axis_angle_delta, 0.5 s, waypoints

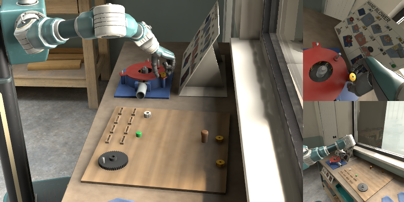R 539 -78 74, -1 1 -100, 94 35 0, 33, tips 15 23 124, 24 71 125, 6 71 125, -10 40 66, -21 39 60. Base. Camera 152 -1812 906, 17 86 -47, 98 -21 -3

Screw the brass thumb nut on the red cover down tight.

position: 0.2 0.0 0.1; rotation: 0.02 -0.01 1.00 32.7; gripper: 3.4; thumb: 0.0 0.0 0.0; middle: 0.0 0.0 -0.1; ring: 0.0 0.0 0.0; little: 0.0 0.0 0.0
base: 0.0 0.0 0.0
